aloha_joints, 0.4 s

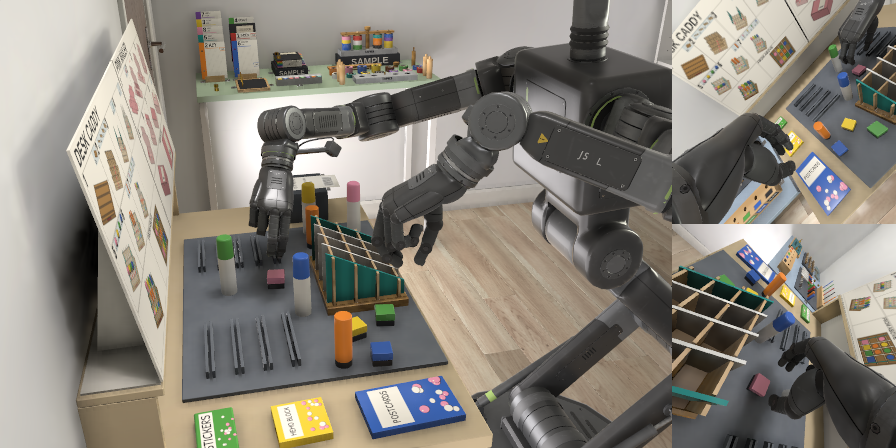R joints 76 17 -62 67 81 -68 -43, 600 -8 100, 17 -2 -99, 15 99 0, 45, tips 15 17 125, 24 77 126, 6 77 126, -10 40 66, -21 39 60. L joints 109 79 -87 115 86 -71 23, 451 341 240, 0 0 -100, -97 25 0, 14, tips 15 -32 125, 24 -61 126, 7 -62 125, -10 -41 66, -21 -39 60. Torso joints 254. Base. Camera 693 1106 676, -16 -88 -44, -98 19 -2
[1.911, 1.386, -1.514, 2.012, 1.506, -1.234, 0.407, 0.15, 0.015, -0.032, 0.125, 0.024, -0.061, 0.126, 0.007, -0.062, 0.125, -0.010, -0.041, 0.066, -0.021, -0.039, 0.060, 1.320, 0.294, -1.082, 1.177, 1.415, -1.188, -0.752, 0.47, 0.015, 0.017, 0.125, 0.024, 0.077, 0.126, 0.006, 0.077, 0.126, -0.010, 0.040, 0.066, -0.021, 0.039, 0.060, 0.254, 0.000, 0.000, 0.000]

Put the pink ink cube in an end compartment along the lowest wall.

[1.910, 1.386, -1.515, 2.012, 1.506, -1.233, 0.407, 0.15, 0.015, -0.032, 0.125, 0.024, -0.062, 0.126, 0.007, -0.062, 0.125, -0.010, -0.041, 0.065, -0.021, -0.039, 0.060, 1.271, 0.294, -1.120, 1.153, 1.412, -1.115, -0.791, 0.47, 0.015, 0.017, 0.125, 0.024, 0.077, 0.125, 0.006, 0.076, 0.125, -0.010, 0.040, 0.066, -0.021, 0.039, 0.060, 0.254, 0.000, 0.000, 0.000]
